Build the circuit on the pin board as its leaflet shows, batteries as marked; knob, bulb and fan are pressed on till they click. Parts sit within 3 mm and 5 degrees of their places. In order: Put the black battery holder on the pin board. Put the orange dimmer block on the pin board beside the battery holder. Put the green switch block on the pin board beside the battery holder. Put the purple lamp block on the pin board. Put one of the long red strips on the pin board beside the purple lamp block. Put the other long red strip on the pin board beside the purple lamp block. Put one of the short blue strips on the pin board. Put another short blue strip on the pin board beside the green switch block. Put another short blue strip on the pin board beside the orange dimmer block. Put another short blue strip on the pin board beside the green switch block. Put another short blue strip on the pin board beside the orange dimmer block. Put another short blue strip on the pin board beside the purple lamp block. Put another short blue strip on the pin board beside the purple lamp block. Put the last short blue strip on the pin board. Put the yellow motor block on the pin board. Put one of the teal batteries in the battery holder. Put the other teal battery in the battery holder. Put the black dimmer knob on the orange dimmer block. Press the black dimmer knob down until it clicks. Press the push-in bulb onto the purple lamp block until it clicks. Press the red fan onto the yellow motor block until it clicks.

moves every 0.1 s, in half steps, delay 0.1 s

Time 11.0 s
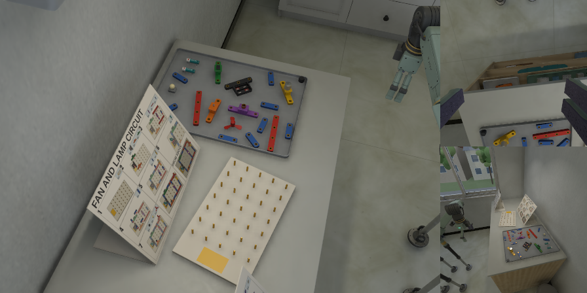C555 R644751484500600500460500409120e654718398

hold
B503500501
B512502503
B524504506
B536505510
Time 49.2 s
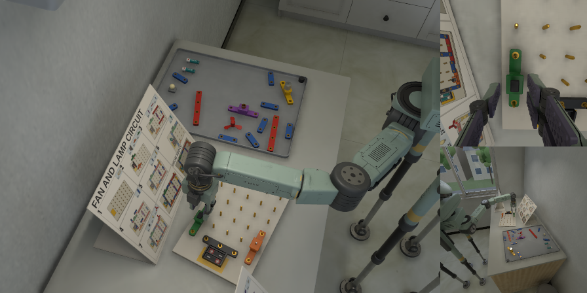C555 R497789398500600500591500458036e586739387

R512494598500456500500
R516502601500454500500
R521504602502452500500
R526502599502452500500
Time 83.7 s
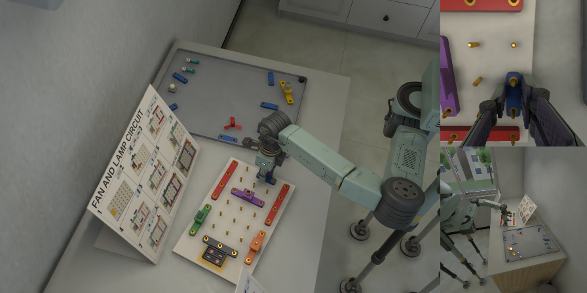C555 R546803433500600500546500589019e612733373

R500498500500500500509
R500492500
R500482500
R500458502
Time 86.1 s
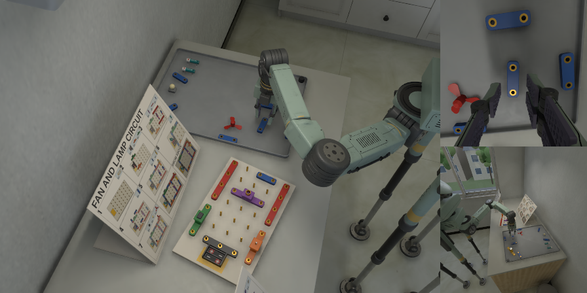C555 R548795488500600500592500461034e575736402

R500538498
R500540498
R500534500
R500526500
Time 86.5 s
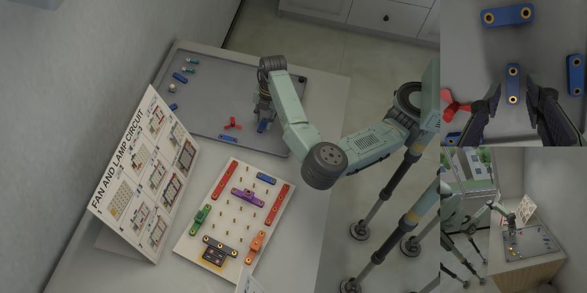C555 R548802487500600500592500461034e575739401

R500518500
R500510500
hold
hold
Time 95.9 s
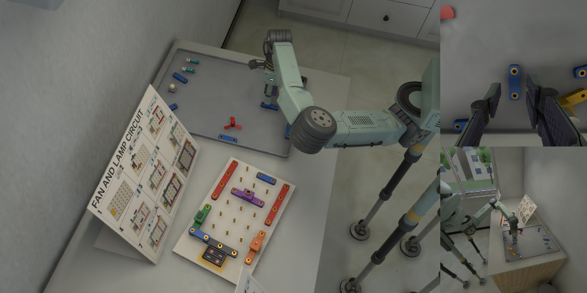C555 R553795510500600500529500596034e567728420

hold
R498520500500498500500
R499538502500496500500
R499542502
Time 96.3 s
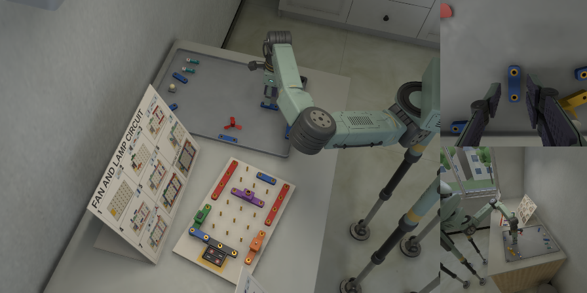C555 R553798510500600500528500596034e567728420

R500534500
R500524498
R500518500
R500510500
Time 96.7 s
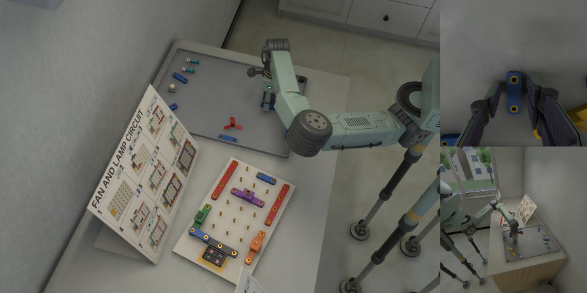C555 R553805510500600500527500596034e566732421

hold
hold
R500500500500498500477
hold
R500500500500500500500
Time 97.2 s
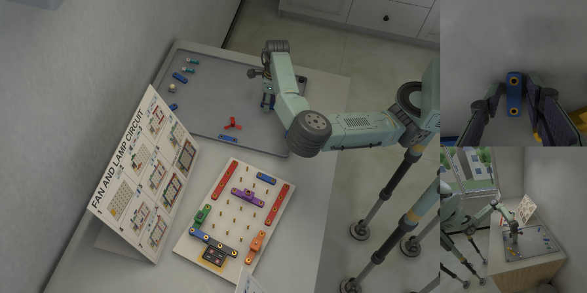C555 R553805510500600500527500596034e566732421

hold
hold
hold
hold
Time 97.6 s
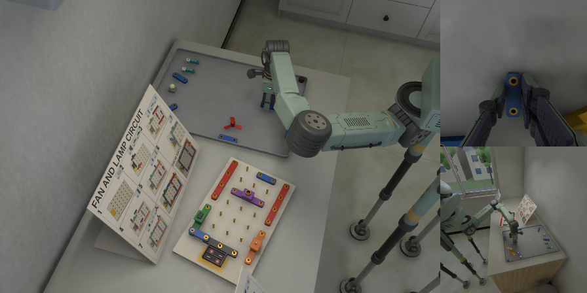C555 R553805510500600500527500596020e566732421

hold
R500498500
R500488500
R500478500
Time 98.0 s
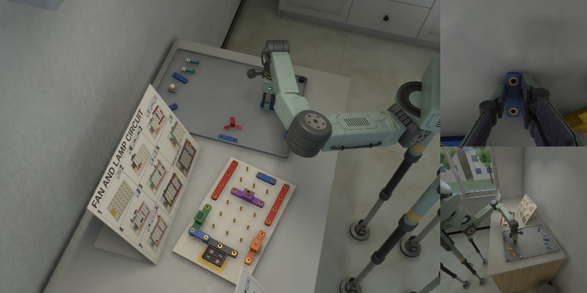C555 R553805510500600500527500596019e566732421

R500466500
R500460500
R500472500
hold
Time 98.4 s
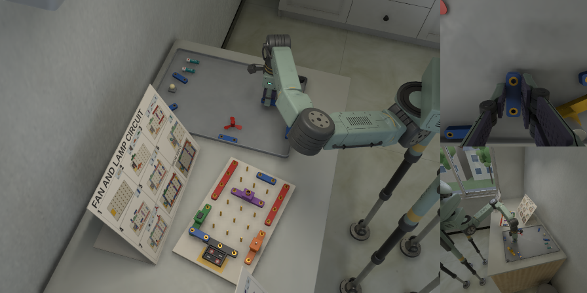C555 R553799510500600500526500596019e567729421

hold
hold
hold
R498472490
R495448472e510504473
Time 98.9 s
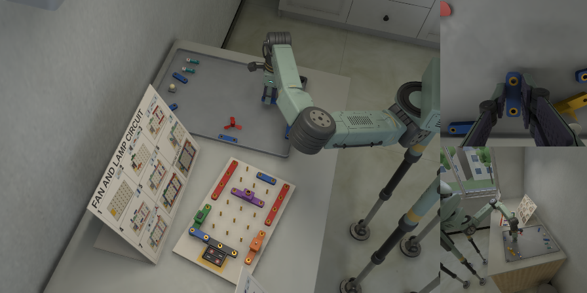C555 R553797510500600500527500596019e567728421

R490454441500502500500e515526445
R482474412500504498500e529526425
R479488398500504498500
R480494392498504500500
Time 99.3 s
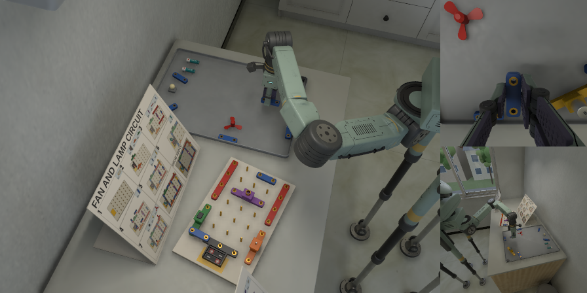C555 R551789498500600501528499596019e571731410

R478496392498504500500
R479496396498506500500e558502432
R478496394e562500435
R480496394500504500500e561506440
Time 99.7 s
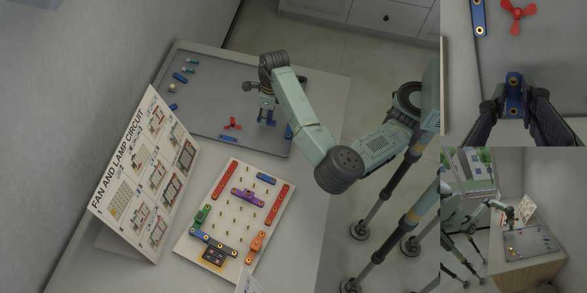C555 R546787475500600500531500595019e583733393

R478498394500506498500
R478498392
R478498394498504500500
R478496392498504500500
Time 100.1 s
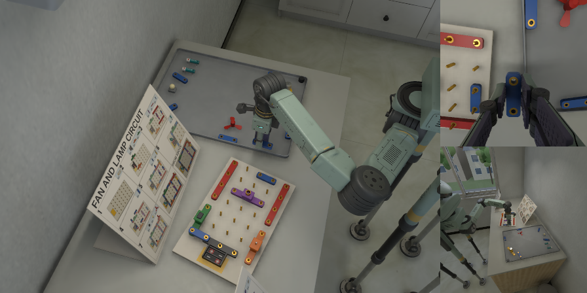C555 R542787452501600501535499594019e596735381

R480496394498506500500
R479496396
R479496396500504500500
R478496394500506500500
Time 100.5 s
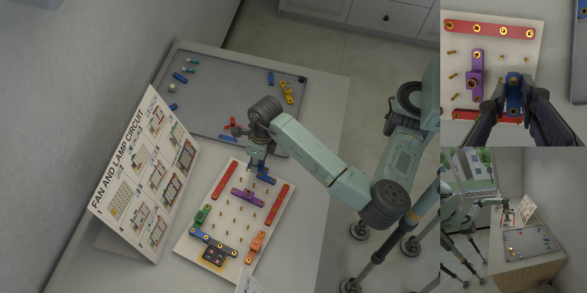C555 R537786429500600500538500593019e607738373

R478498394
R478498394498504500500
R481496396498506500500
R479496396e516492496
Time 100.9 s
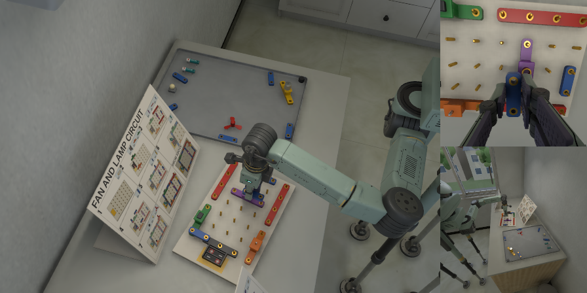C555 R532785406500600501541499591019e614740370

R478496394498504500500
R478498394498506500500
R480508400
R479520406498504500500
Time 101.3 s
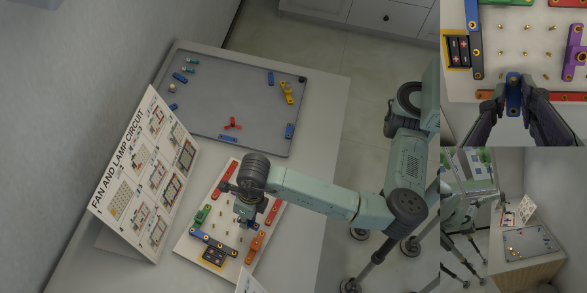C555 R528784383501600501545499589019e616740369

R485542438
R492556469
R496540491
hold
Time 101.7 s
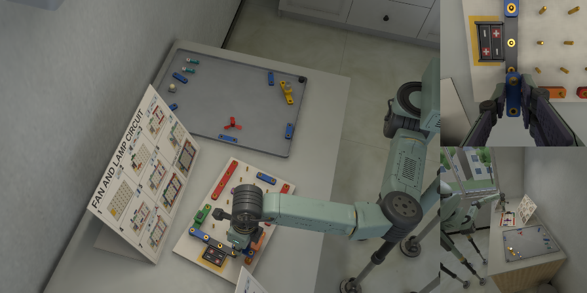C555 R525792368501600500546500589019e614744369

R499500502500500502500
hold
hold
R499506502
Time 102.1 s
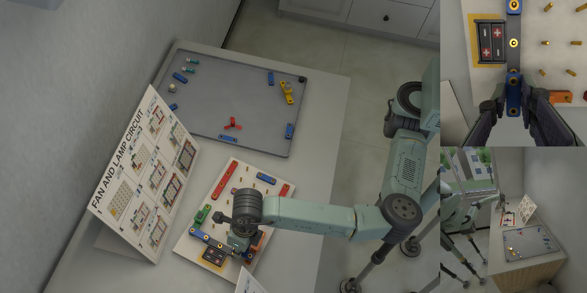C555 R525794368500600500546500589019e615745369

R499512502
R499514502
R500514500
R500514500
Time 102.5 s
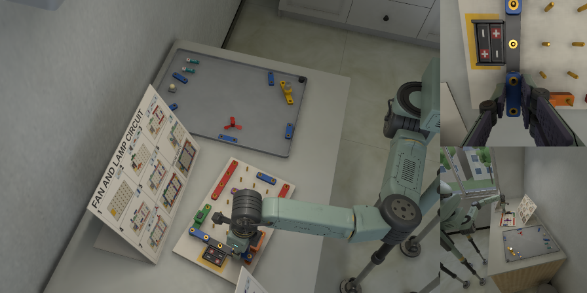C555 R525796368500600500546500589019e615746369

R500516500
R500516500
R500514500
R500508500
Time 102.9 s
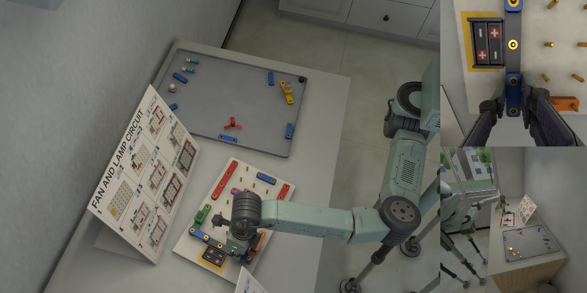C555 R525800368500600500546500589019e615748368

hold
hold
R500500500500500500510
R500498500500500500507
R500492500
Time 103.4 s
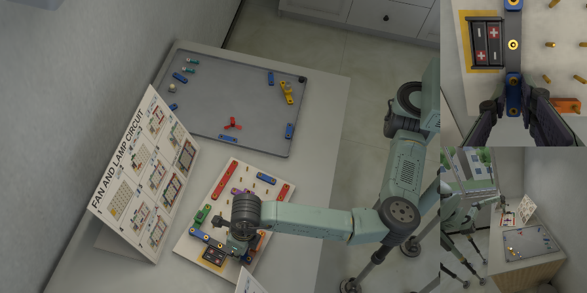C555 R525800368500600500546500589019e615748368

R500480500
R500456502
R502438510
R508436539500504500500
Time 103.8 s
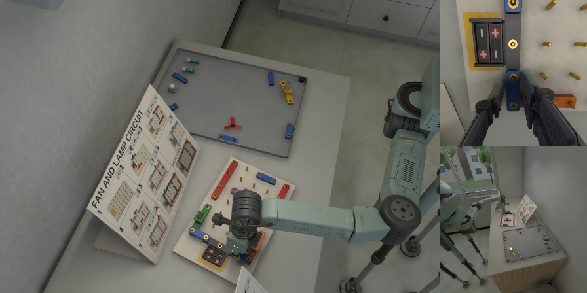C555 R525796368500600500546500589026e615746369

R513448571500508500500
R517470595500514500500
R521490602502518500500
R521500604502520500500
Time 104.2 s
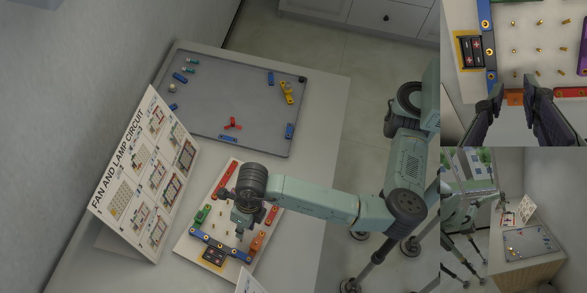C555 R527785382499600499552501586026e616740369

R520500606502520500500
R521502610501520498500
R522502606500520498500
R519502604502520500500
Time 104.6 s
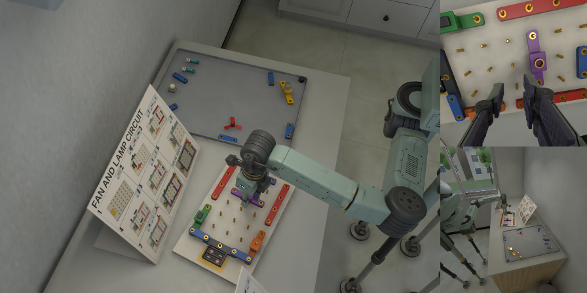C555 R532785405500600500564500577026e614739370

R520502606502520500500e466502514
R520502608502520500500e461502518
R520502606502520500500e456498523
R520500606502520500500e451494528
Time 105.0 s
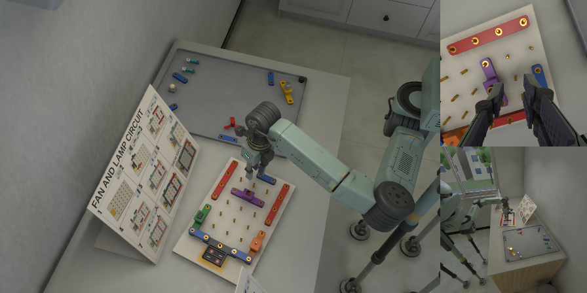C555 R536785428500600500575500567026e607738373

R520500608500520500500e446494534
R522502608500520500500e445492538
R522502606502520500500
R519502604502520500500
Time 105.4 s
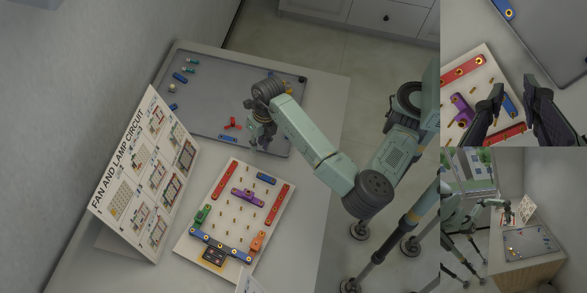C555 R541785452500600499584501554026e596736381

R520502606502520500500
R520502606500520500500
R522500606500520500500
R522500606502520500500
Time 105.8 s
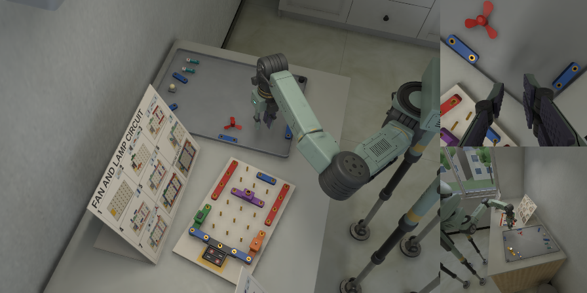C555 R545786475500600499591500541026e583734393

R520502606502520500500
R519502604500518500500
R521500604500520500500
R522500606502520500500
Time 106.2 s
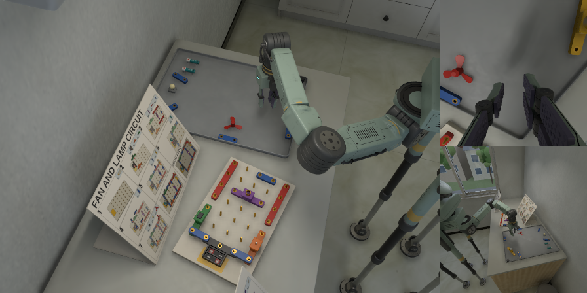C555 R550786498500600499596500527026e571732411

R520502606502520500500
R520502608502520501500
R520504608502520501500
R522508606500520500500
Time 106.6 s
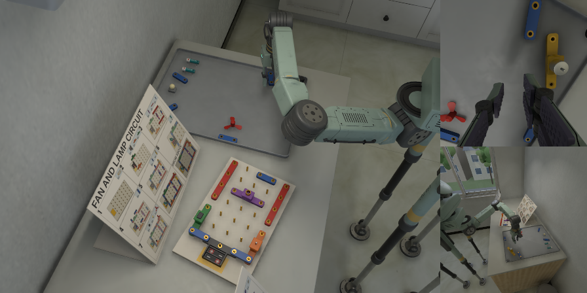C555 R554786521500600499599500512026e563731431

R519516596500516500500
R513536571502510501500
R506550542
R502536516
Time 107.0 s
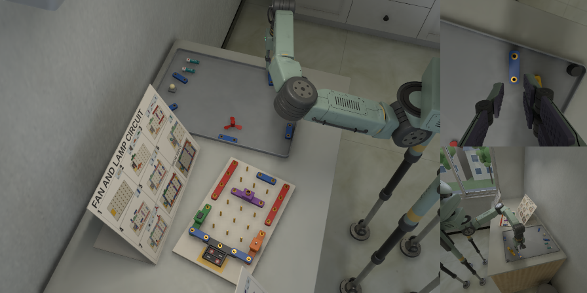C555 R558790541500600499600500501026e560733451

R501514504
hold
hold
R498500499500500500508
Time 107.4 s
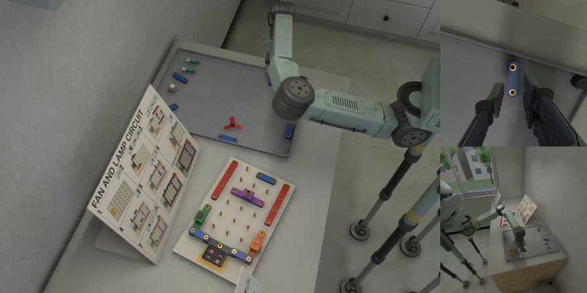C555 R559795543500600500600500501026e559735453

hold
hold
hold
R500502500
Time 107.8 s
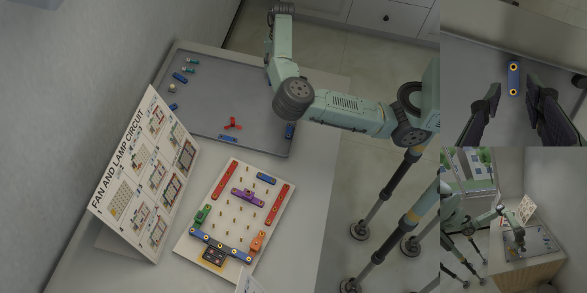C555 R558795543500600500600500500034e559735453

R500518500
R500536500500502500500
R500540502
R500536500
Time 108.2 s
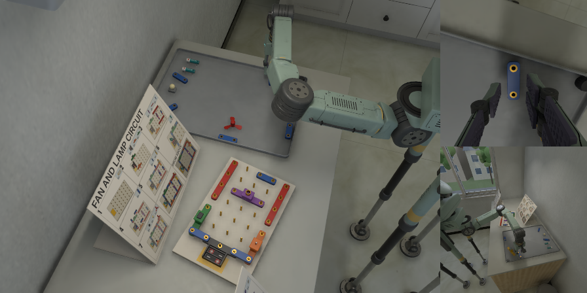C555 R558799543500600500600500500034e558737453

R500526500
R500518500
R500510500
hold
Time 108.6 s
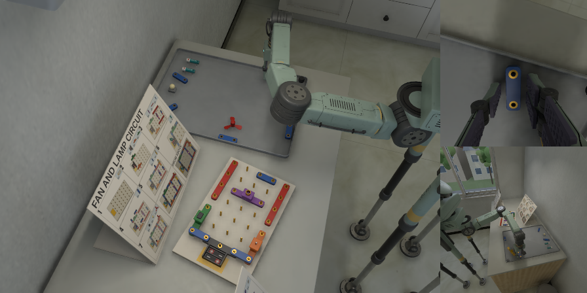C555 R558805543500600500600500500034e558740453

hold
R500500500500500500477
hold
hold
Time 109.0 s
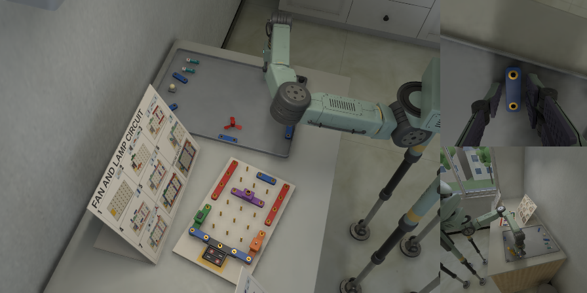C555 R558805543500600500600500500031e558740453

hold
hold
hold
hold
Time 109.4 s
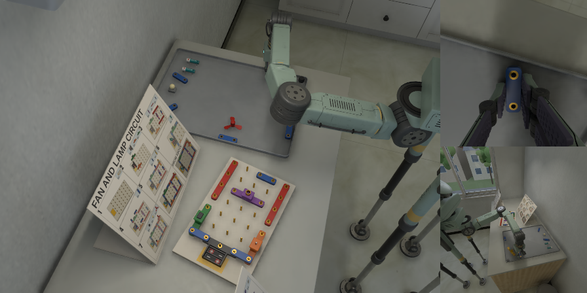C555 R558806543500600500600500500020e558740453

hold
R500498500
R500488500
R500476500
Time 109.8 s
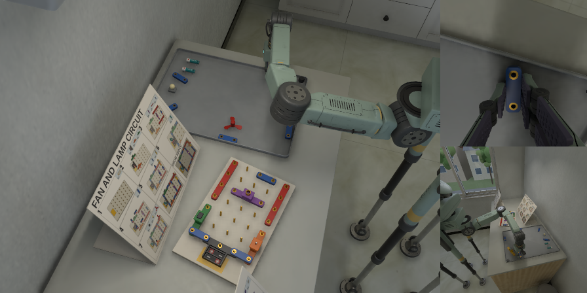C555 R558805543500600500600500500019e558740453

R500464500
R500460500e502490500
R500472500e501494498
hold
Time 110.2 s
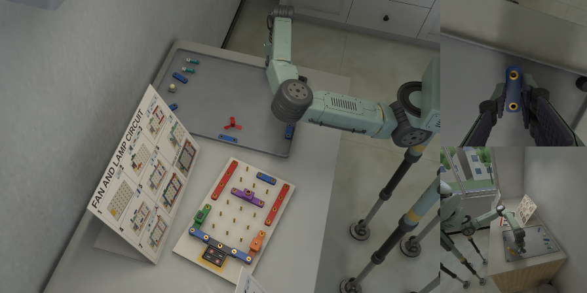C555 R558797543500600500600500500019e558737453

hold
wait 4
R500500502
hold
hold
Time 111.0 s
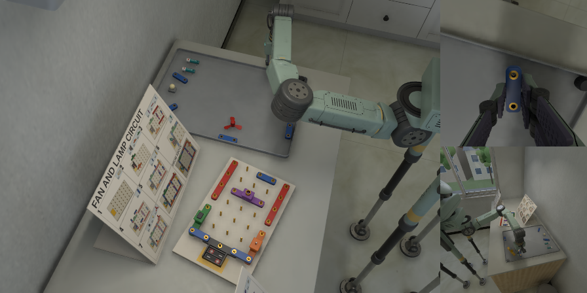C555 R559797543500600500600500500019e558737453

hold
R495476487
R485454473
R470458446500504500500
R458482422500510500500
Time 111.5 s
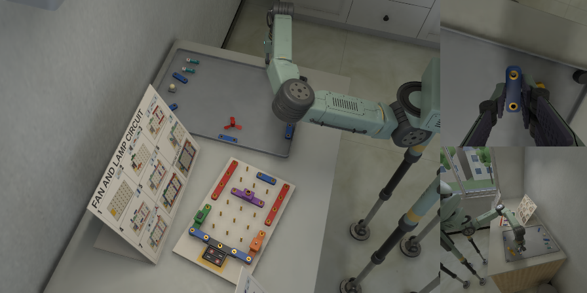C555 R557792541500600500600500500019e559735450

R453494409500510498500
R450498405500510498500
R452498407498510500500
R452500407498510500500
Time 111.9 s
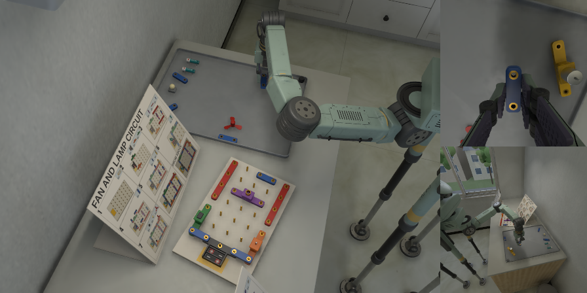C555 R547790522500600501600500492019e561735433

R452498407500510500500
R452498405500510500500
R454498406498510500500
R454500406498510500500
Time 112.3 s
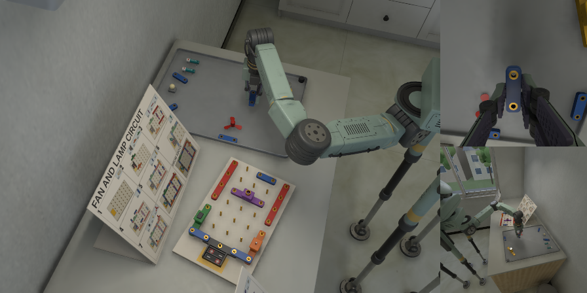C555 R537789501500600501599500485019e566737416

R454498406500510500500
R456498404500510500500
R455498402498510500500
R456498406498510500500
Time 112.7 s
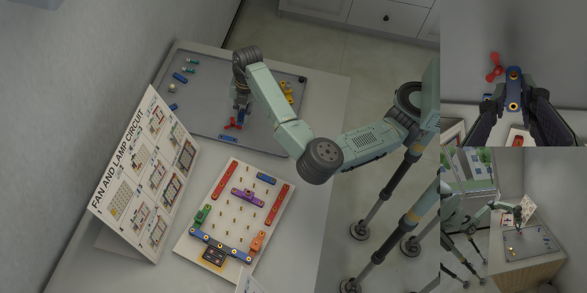C555 R527789480500600501597500477019e573739403

R458498403498510500500
R459498401500510500500
R462498402500510500500
R461498400498510500500
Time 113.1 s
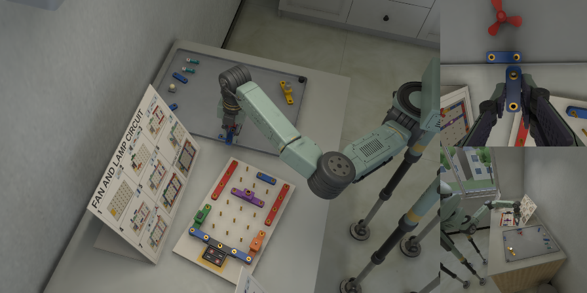C555 R518789459501600500595500470019e579741394

R465498399499510502500
R467496401500510502500
R470496402500510500500
R473498399498510500500
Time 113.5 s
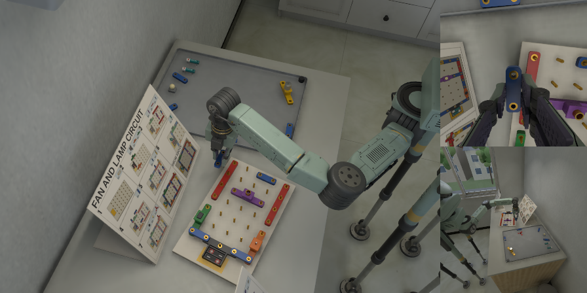C555 R510788437500600501593500462019e585742388

R479500396498510500500
R484504401498510500500
R490526433500508500500
R495546462
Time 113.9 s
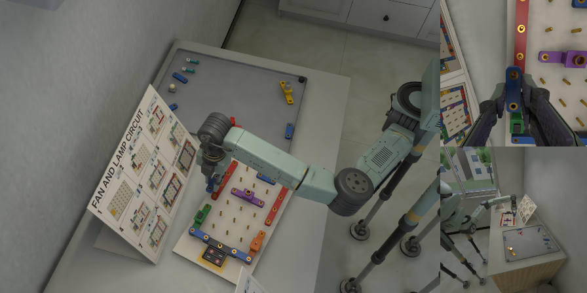C555 R506788415500600500590500455019e589743384

R498536484
hold
R500500502
hold
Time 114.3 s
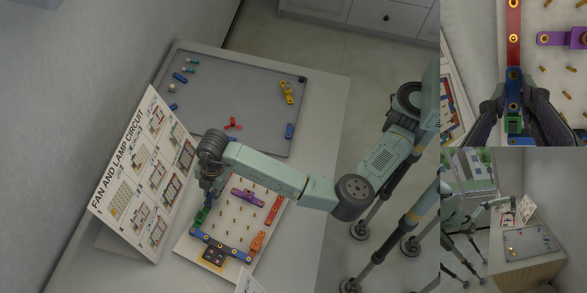C555 R505794410500600500589500454019e590746383

R500502500
R498506500498500500500
R498512500
R498514500
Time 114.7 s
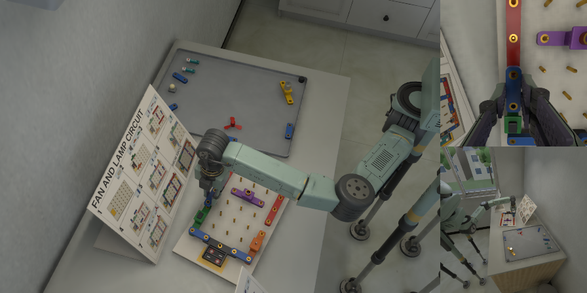C555 R505795410500600500589500454019e590746383

R500514498500498502500
R500514500
R500514500
R500516500
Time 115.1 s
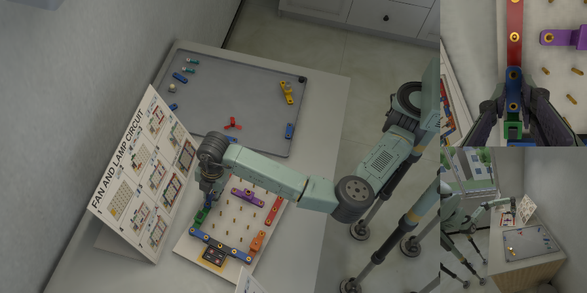C555 R505798410499600500589500455019e590748382

R500514500
R500508500e496510501
Re496508501
hold
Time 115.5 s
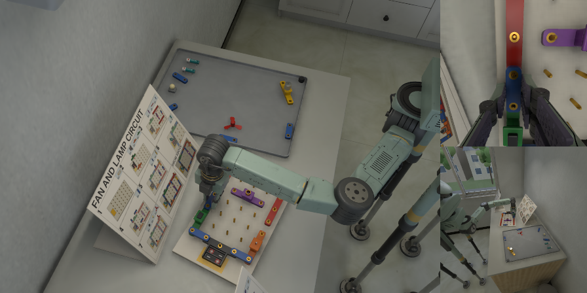C555 R505801410500600500589500455019e590750382

hold
R500500500500500500510
R500498500500500500509
R500492500
